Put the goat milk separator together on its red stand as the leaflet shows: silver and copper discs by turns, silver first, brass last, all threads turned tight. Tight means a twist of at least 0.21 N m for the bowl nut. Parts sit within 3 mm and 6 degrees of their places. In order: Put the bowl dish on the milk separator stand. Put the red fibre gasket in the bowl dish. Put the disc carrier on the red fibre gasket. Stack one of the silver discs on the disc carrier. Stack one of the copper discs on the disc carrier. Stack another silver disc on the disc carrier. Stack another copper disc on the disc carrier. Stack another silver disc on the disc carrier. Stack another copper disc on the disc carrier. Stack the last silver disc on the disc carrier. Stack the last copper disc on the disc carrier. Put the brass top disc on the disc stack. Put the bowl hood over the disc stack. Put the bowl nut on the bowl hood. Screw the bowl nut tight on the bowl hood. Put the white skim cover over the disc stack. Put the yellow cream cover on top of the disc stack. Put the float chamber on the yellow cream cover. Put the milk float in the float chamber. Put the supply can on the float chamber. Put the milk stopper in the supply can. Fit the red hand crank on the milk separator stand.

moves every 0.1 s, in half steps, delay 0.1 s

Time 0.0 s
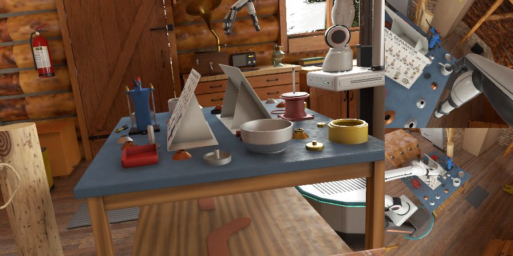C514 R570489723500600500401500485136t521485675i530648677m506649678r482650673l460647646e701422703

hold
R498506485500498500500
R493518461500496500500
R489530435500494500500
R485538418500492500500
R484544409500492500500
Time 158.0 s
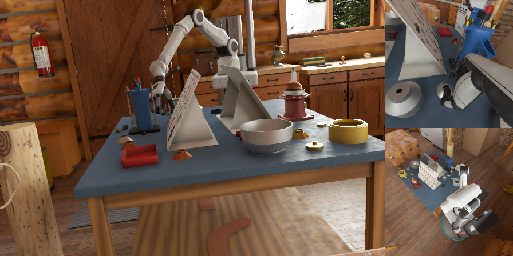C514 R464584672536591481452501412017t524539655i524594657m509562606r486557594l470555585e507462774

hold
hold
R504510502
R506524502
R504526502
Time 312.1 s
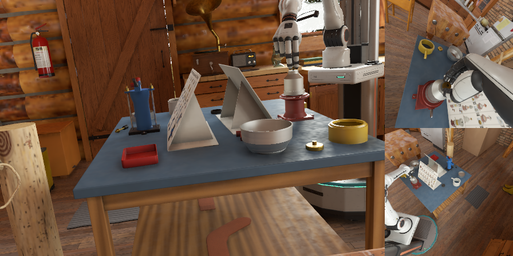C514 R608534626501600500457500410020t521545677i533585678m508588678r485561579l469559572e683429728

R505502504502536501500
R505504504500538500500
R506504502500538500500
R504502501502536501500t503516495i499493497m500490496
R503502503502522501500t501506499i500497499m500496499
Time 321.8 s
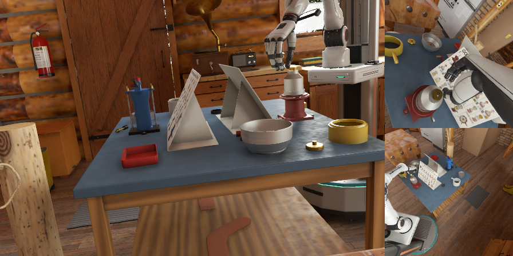C514 R599533625500600500421500438035t516543674i534600678m509600678r486557594l470555584e683430725

R549504495t501486503
R536502473t505491501
R517500462t506497500
R491498461t504500500
R471498470t503504500
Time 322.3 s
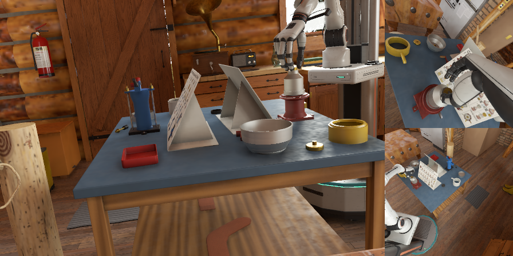C514 R606534618500600501421501438051t520527677i534600678m509600678r486557594l470555584e684432721

R459498489t501505500
R457498513t499507499
R464496535t496507499
R480498551t489505499
R504498556t486497500
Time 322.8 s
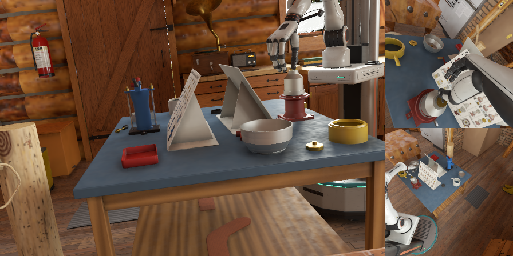C514 R597534620501600500421500439034t527544675i534600678m509600678r486557594l470555584e680433721

R532500546t489490501
R547506522t494485502
R549506498t499486502
R535502472t503492502
R517500459t504497501
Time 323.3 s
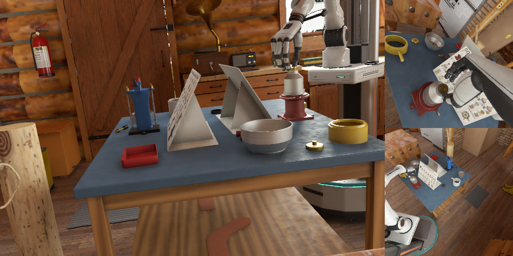C514 R606534623500600500421500438050t516529677i534600678m509600678r486557594l470555584e685430725

R494498461t505502500
R472496471t504505500
R458496490t502506500
R454498513t500507499
R465498538t496505499
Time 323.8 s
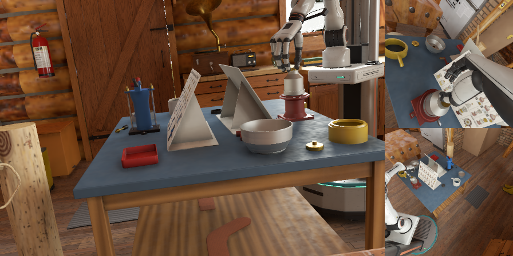C514 R601534616501600501421501438047t527531677i534600678m509600678r486557594l470555584e681434719

R481500552t490503499
R507498553t487495501
R533502544t491489502
R555508529t495485502
R565506511t501486502
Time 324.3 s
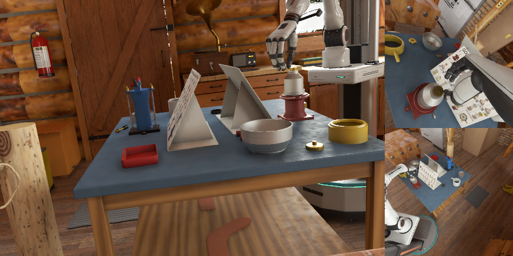C514 R603534627501600500421500438043t516535676i534600678m509600678r486557594l470555584e685429726

R544500501t503493501
R517498504t504501500
Rt504504500
hold
hold
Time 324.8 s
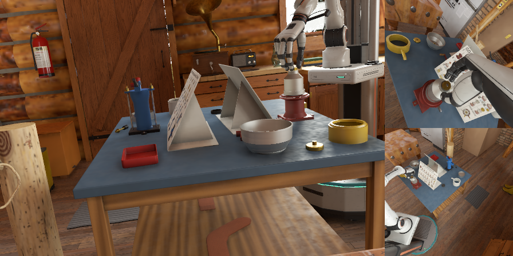C514 R608535627500600500422500438046t521533677i534600678m509600678r486557594l470555584e687428727

R500498503497500503500
R500500506493500508500
hold
R502498504497500503500
hold
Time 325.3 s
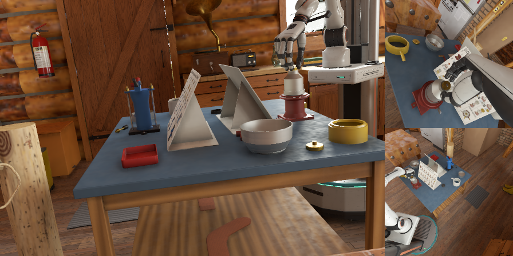C514 R608535627497600497422496438045t521533677i534600678m509600678r486557594l470555584e688428729

Rt500502500i500497500m500498500
R502498501t500505500i500494500m500495500
hold
Rt500505500i500494500m500495500
Rt500504500i500494500m500495500
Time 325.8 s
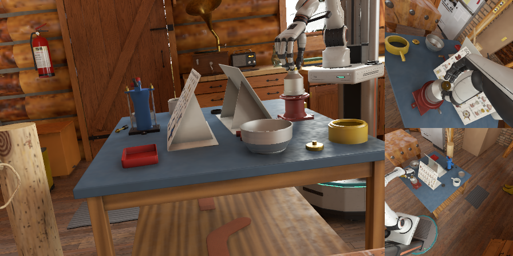C514 R608535627497600497422496438035t521538677i534594678m509595678r486557594l470555584e689428729

Rt500504500i500494500m500495500
Rt500504500i500494500m500495500
Rt500504500i500499500m500501500
Rt500505500m500501500
Rt499500500i500497500m500499500
Rt500508497i499491498m500493498r500500498l500500499
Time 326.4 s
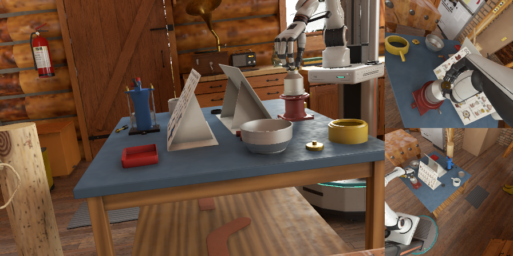C514 R608535627497600497422496438025t522544677i534589679m509592678r486557594l470555584e689428729

Rt501516495i498488496m500490496r500500496l501500496
Rt503524492i497486495m499487495r500500496l501501496
Rt503527491i497485495m499486495r500500496l501501496
Rt503530489i497484494m499485494r500500496l501501496
Rt503532488i497482494m500484493r500501496
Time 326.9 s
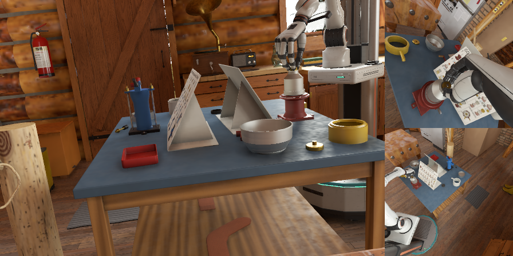C514 R608535626497600497422496438019t522547676i534586678m508589678r486557588l470556579e689428729

Rr500501496l500501497
R499498504500502500500t503529489i497484494m500485493r500501496l500501497
R500498503500516500500t502525491i497486495m499487494r500501496l500501497
R500498503500534500500t503529489i496484494m499485493r500501496l500501497
R500496503500536500500t504532488i496483494m499483493r499501497
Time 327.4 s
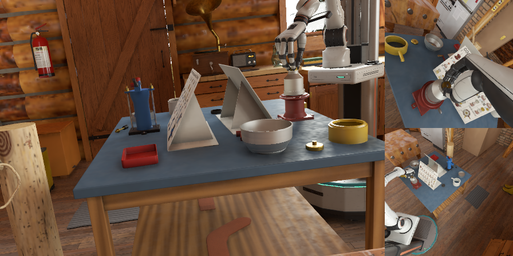C514 R608535626497600497416496445019t521547676i535585678m508589677r486558582l470558574e689428727

R500496503500522500500r499502498l500501499
Rm500484493
Rr500502499
hold
R500498506502504501500
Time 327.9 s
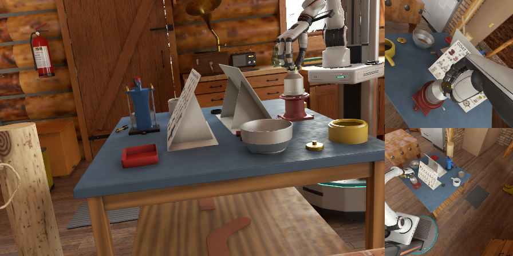C514 R608535626496600498410496457018t520547676i535585678m508589677r486560579l469559572e689428726

R500498506502518501500
R499496504500532500500
R500496503500536500500
R500496503500532500500
R500496506500520500500
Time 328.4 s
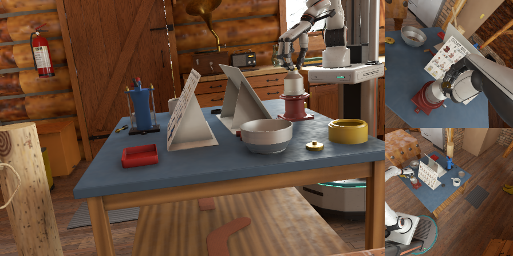C514 R608535626496600498403496475018t520547676i535585678m509589677r486561579l469559572e689430723

R500496506t507532488
hold
hold
R500496506500516500500
R500496506500532500500
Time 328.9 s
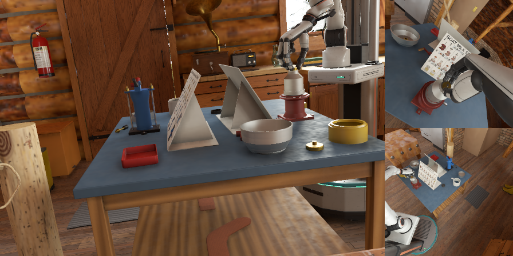C514 R608535626496600499401496484018t520547676i535584678m509589677r486561579l469559572e689430721

R500496506503536500500
R502496504503534500500
R500498506500522500500t508532488i495482493m499483493
hold
R502496507501502498500
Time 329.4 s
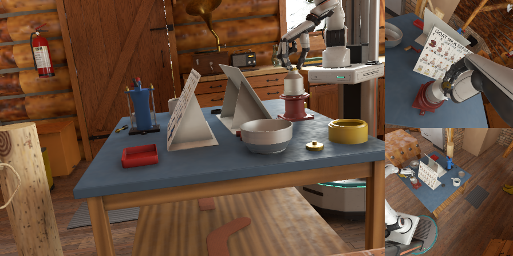C514 R608535626495600500401495510018t519547676i534584678m508589678r486561579l469559572e688434714

hold
Rt510532488
R501498508500504500500
R501498508500518500500
R502498507501532498500
